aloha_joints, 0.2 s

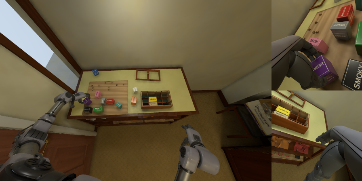R joints -18 0 137 0 -82 0, 350 -270 1103, 0 0 -100, 100 0 0, 96, tips 15 -12 123, 26 105 124, 5 106 125, -16 106 122, -40 102 103. L joints -6 50 67 87 -44 -56, 376 598 941, 0 0 -100, -94 33 0, 49, tips 15 -14 124, 23 -78 125, 5 -78 125, -11 -41 62, -27 -37 56. Torso joints 688. Base. Camera 221 22 1783, 44 16 -88, 34 -94 0
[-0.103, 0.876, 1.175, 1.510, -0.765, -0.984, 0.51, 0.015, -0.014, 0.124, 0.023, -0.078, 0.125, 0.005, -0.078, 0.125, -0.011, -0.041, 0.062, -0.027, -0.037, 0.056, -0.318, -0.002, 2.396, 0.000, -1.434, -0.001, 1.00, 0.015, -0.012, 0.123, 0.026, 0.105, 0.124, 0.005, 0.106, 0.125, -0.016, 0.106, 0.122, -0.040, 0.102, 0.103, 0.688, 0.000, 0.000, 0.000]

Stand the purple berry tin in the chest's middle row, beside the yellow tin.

[-0.231, 0.992, 1.373, 1.501, -0.699, -0.774, 0.36, 0.016, -0.032, 0.121, 0.022, -0.069, 0.124, 0.005, -0.068, 0.123, -0.011, -0.041, 0.059, -0.027, -0.037, 0.055, -0.318, -0.003, 2.396, -0.001, -1.434, -0.002, 1.00, 0.015, -0.012, 0.123, 0.026, 0.105, 0.124, 0.005, 0.106, 0.125, -0.016, 0.106, 0.122, -0.040, 0.102, 0.103, 0.688, 0.000, 0.000, 0.000]
